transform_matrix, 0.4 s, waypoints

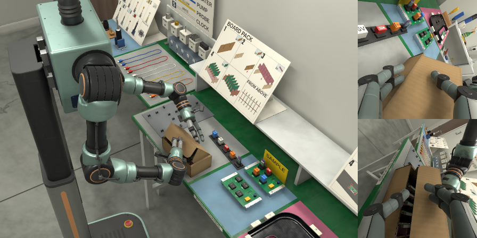R 365 -19 116, 31 88 -35, 38 23 90, 32, tips 0 -24 145, 12 21 146, -12 30 147. L 484 1 100, 10 -83 -55, -47 -53 71, 50, tips 0 34 145, 12 -33 147, -12 -33 147. Base. Camera -52 -1138 1341, 27 69 -67, 93 -37 0
right matrix: -0.870 0.381 0.314 0.365 0.416 0.225 0.881 -0.019 0.265 0.897 -0.354 0.116; gripper: 0.032; thumb: 0.000 -0.024 0.145; index: 0.012 0.021 0.146; middle: -0.012 0.030 0.147
left matrix: 0.877 -0.469 0.103 0.484 -0.187 -0.530 -0.827 0.001 0.442 0.706 -0.553 0.100; gripper: 0.050; thumb: 0.000 0.034 0.145; index: 0.012 -0.033 0.147; middle: -0.012 -0.033 0.147
base: 0.000 0.000 0.000

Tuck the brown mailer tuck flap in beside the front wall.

right matrix: -0.781 0.584 0.222 0.360 0.437 0.255 0.863 -0.016 0.447 0.770 -0.454 0.105; gripper: 0.026; thumb: 0.000 -0.022 0.145; index: 0.012 0.020 0.146; middle: -0.012 0.021 0.146
left matrix: 0.823 -0.559 0.097 0.479 -0.243 -0.502 -0.830 0.000 0.513 0.660 -0.550 0.098; gripper: 0.048; thumb: 0.000 0.035 0.145; index: 0.012 -0.033 0.146; middle: -0.012 -0.028 0.146
